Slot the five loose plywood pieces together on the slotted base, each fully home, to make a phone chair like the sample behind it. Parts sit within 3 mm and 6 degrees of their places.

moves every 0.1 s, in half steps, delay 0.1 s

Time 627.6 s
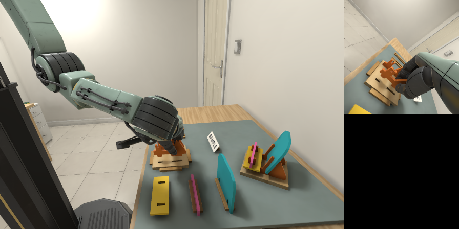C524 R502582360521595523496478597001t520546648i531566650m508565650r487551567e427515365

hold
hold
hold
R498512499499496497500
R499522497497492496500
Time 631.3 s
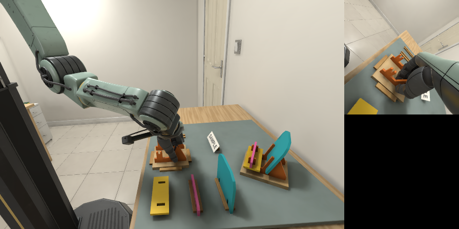C524 R502589361520598505493496600005t519543649i531567650m508567650r487551567e425517370

Rt500494500i500506500m500507500r500499503
Rt500492500i500509500m500510500r500498506
Rt500494500i500507500r500499506
Rm500504500r500499507
Rr500499506
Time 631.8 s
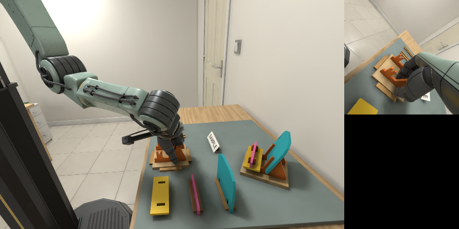C524 R502589361520598505493496600022t519536649i531576650m508576650r487550573e425517370

Rr500499505
Rr500499503
hold
Rr500500501
hold
Ri500501500
R500488500t500496500i500504500m500504500
R500474500t500493500i500507500m500508500
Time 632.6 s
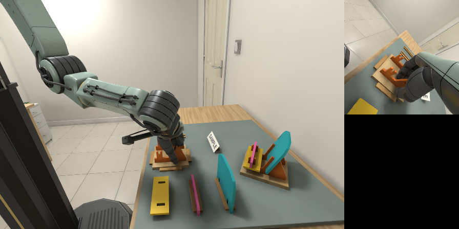C524 R502589361520598505493496600023t519535649i531577650m508577650r487548580e425517370

R498448499t500490500i500510500m500510500
R498422495t500489500i500511500m500511500
R494422477498500504500t500489500i500511500m500511500
R490436453498502508500t500489500i500511500m500511500
R485462428496506509500t500489500i500511500m500511500
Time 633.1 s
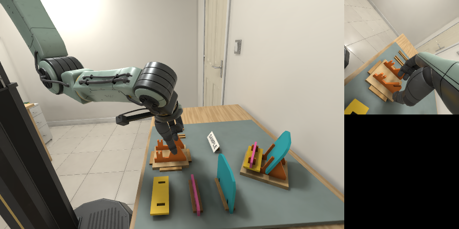C524 R501574358520598504493497600050t519522649i531591650m508591650r487548580e424518370

R482488408490512506500t500488500i500511500m500511500
R479510400490510511500t500488500i500511500m500511500
R480524402495504518500t501489500i500511500m500511500
R486534426500498518500t501489500i500511500m500510500
R494540454501496516500t500489500i500510500m500510500
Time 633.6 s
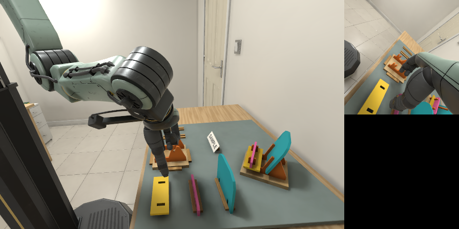C524 R496572334510599498500502600086t519504649i531609650m508609650r487548580e429512358

R497540470502496514500t500489499i500510500m500511500
R496532482t500490498i500505500m500511499
R496526494499498502500i500504499
R498516499t500497499i500503499m500503500
R500504500i500504499
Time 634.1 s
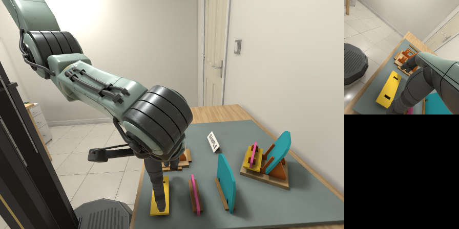C524 R494582326500600500496500600115t520488648i531622650m508625650r487548580e437503350

hold
hold
hold
Rt500496499i497504499m497508499
Rt500493498
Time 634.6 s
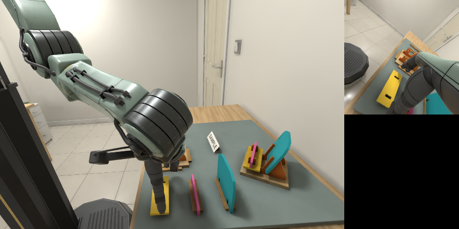C524 R494582326500600500496500600115t519487647i531626649m508626650r487548580e437503350

Rt499493498m498507499
Rt499494498i500503499m500504499
Ri500503498
Ri500503499
Ri500506498m500501500
